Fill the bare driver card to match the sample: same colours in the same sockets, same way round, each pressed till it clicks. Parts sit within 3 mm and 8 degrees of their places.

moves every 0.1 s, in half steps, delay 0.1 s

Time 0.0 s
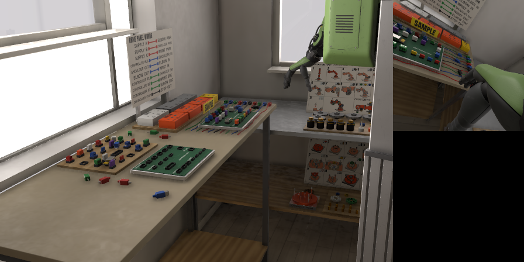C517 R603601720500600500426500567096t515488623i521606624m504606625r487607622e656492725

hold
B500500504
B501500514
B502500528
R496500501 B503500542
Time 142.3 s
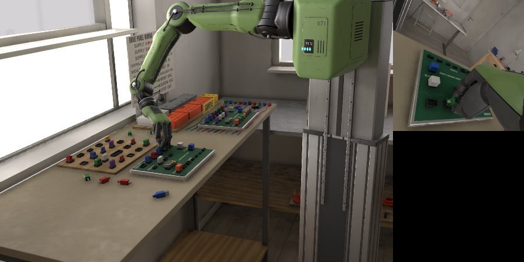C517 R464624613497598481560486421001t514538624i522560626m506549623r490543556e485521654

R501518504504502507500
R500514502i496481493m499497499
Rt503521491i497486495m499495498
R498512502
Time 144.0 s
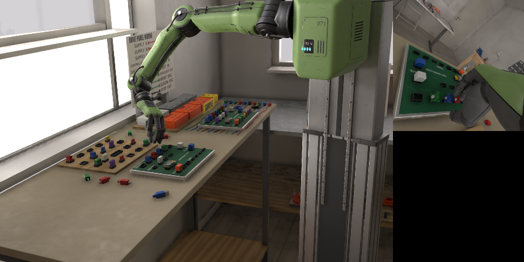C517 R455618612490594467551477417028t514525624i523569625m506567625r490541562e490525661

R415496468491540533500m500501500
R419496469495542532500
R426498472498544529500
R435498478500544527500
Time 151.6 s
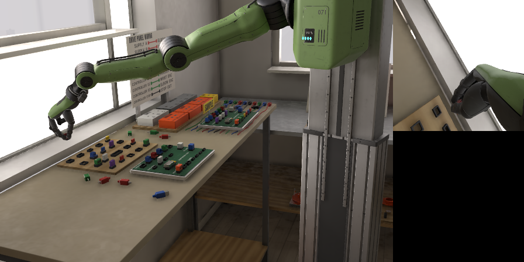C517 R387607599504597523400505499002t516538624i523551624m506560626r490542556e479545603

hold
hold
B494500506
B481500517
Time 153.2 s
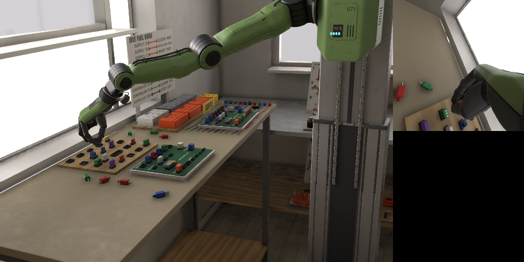C517 R414607586499597523403504478003t515537624i523551624m506560626r490543556e504545609

B500500438
R502496508 B500500437
B500500445
B500500459
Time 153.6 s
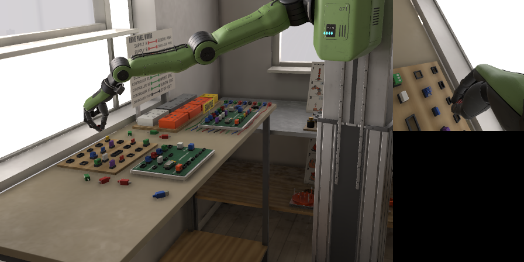C517 R410607625503597523400505495003t515537624i523551624m506560626r490543556e502545629

R501500494i500499500 B500500479
hold
R503498493
hold
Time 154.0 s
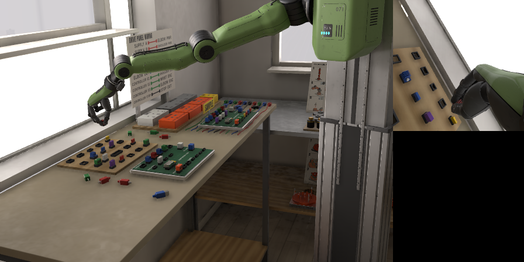C517 R410607636504597523400504501003t515537624i523551624m506560626r490543556e503544639

hold
hold
R508500498502502498500
R515502495503502495500
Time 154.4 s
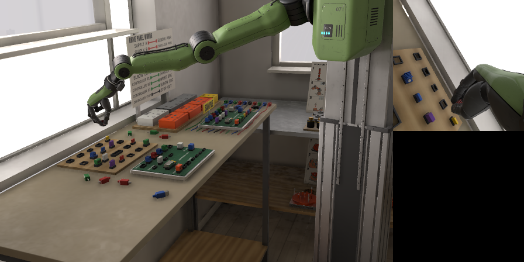C517 R410607636505597523400505501003t515537624i523551624m506560626r490543556e503545638

R528504489506504490500
R538506487508504488500
R548508485508504490500
R558510483508504492500
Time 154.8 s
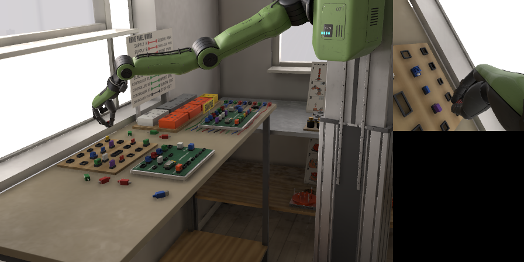C517 R416608633511596527401511504003t515537624i523551624m506560626r490543556e505550639

R567510481509504494500t498511496m500488494
R571510480507502496500t498513496
R575510479506502501500t499515495i500498500m499487494
R579512478505500503500t499516494i500498499
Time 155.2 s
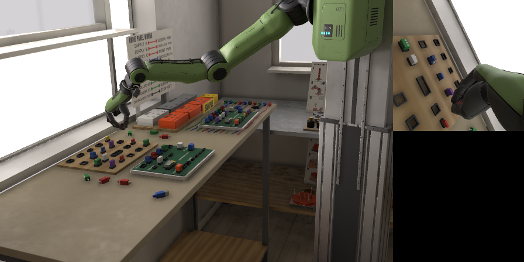C517 R430610630514594532401513507003t515537624i523550624m507559626r490543556e512563645

R583512479503498505500
R587512478499496506500m499486493
R593512477496496509500
R599514476492494508500
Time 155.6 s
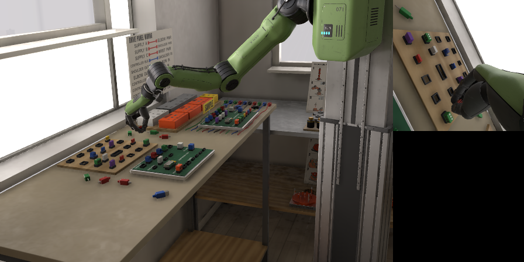C517 R447612626509594533400508505001t515538624i523550624m506559626r490543556e522574654

R598514478491496506500
R587518478490496502500
R562526484490498500500
R536534488492500500500
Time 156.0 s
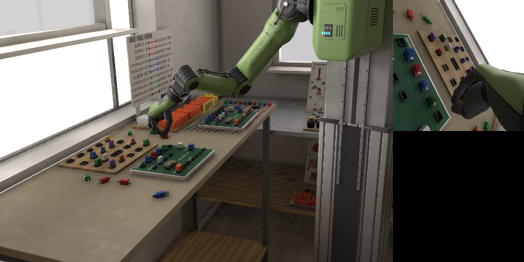C517 R466616621504596527400504501001t515538624i523550624m505559626r490543556e534582664

R517532492494500499500t498509497i500501501m500488495
R505526495496500499500
hold
R500504500t498507498i499499499m500490495
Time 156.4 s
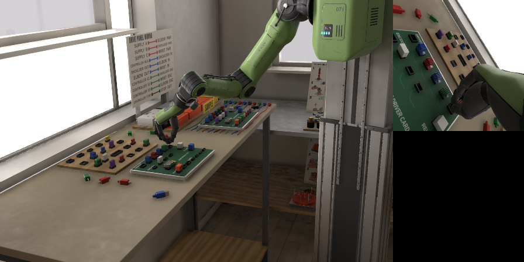C517 R469622620504597523400504501003t515537624i523551625m505559626r490543556e538584666

hold
Rt498508497
Rt498511496
Rt499512496i500499500
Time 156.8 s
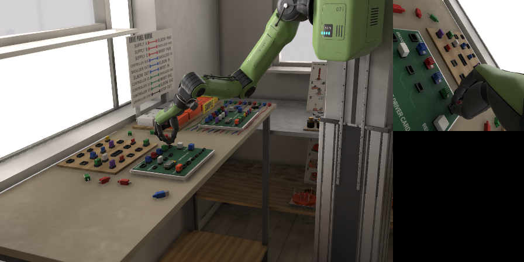C517 R469622620504597523400504501003t515536625i522550624m505558626r490543556e538584666

hold
Rm500490495
hold
hold
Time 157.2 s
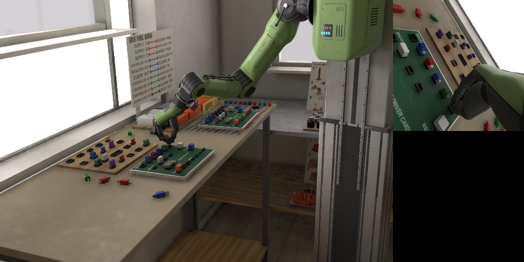C517 R469622620504597523400504501003t515537624i522550624m506559626r490543556e538584666

R498504498
R500510498498498500500
R500512500
R502512502
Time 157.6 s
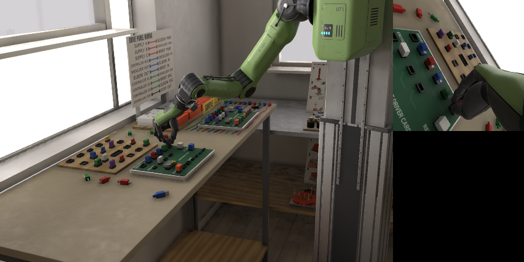C517 R469623620504597523400504500003t515536624i522550624m506559626r490543556e539584666

hold
hold
hold
R500506502t499515495i500498499m500489495
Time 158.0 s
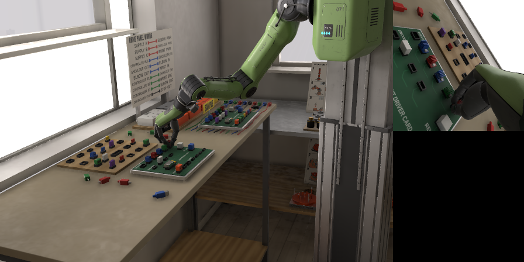C517 R469624620504597522400504500002t515536624i522550624m506559625r490543556e539585667

R501510504
R501514504t499516495m500488495
R501514504500500498500t499517494i499498499m499488494
R501514504t500519493i499497499m499487494
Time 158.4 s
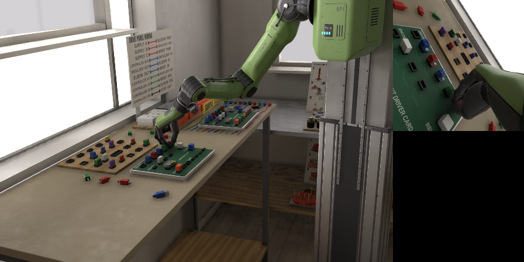C517 R469625620504597522400504500002t515537624i523549623m507559626r490543556e540585667

Rt500521492i499496498m499485493
Ri499495498
Ri499496498
Rt500516494i499497499m500489495
R498506502t500506498i500499499m500496498
R496500499t500499500i500501500m500501500
R496494499502500500500t500498500i500502500m499502500
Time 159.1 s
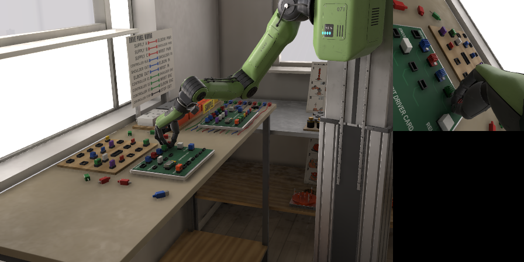C517 R469625621504597522400504500001t515537624i522549623m506559626r490543556e540585667

R498486498t500497500i500504500m500504500
R500476500t500497499i500505500m500505500
R500472498500500502500t499496499i501509501m500503500r500498504
R500482500i501509502m500501500r500499505
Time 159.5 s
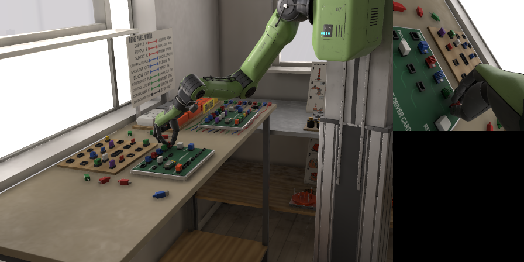C517 R469623620504597523400504500009t515533624i523553623m506562625r490543556e539584666

R502494500500500500500t500498501i501507502r500499506
Rt500500501r500499506
hold
R500498500i500501500r500499503
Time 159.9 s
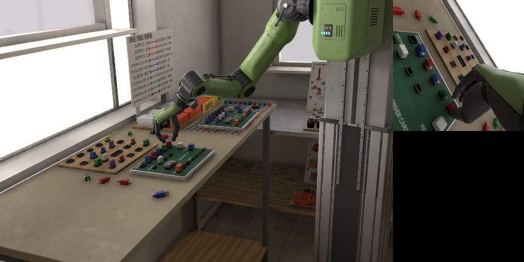C517 R469620620503597523400503500018t515530625i524562625m506563625r490541563e538584667

R496490501502502500500
R489480505502504502500
R474474514504508501500
R458472524507512503500
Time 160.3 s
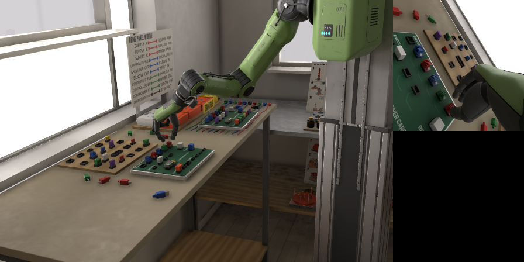C517 R468619621503597524400503502017t515530625i524563625m506563625r490540566e537583666

R440470534507518503500
R428466543507522503500
R421464549504526501500
R419462551502528502500
